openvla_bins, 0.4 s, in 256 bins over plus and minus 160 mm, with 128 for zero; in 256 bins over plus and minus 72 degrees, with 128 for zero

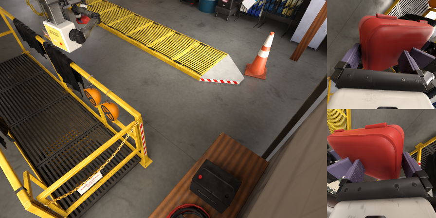R -1053 -1162 2519, 2 22 98, -3 98 -22, 94. L -1048 -1266 2606, -1 94 35, -4 35 -93, 94. Base. Camera 1363, -1 -65 -76

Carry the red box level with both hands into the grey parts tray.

128 128 128 128 128 128 255 128 128 128 128 128 128 254 128 134 152
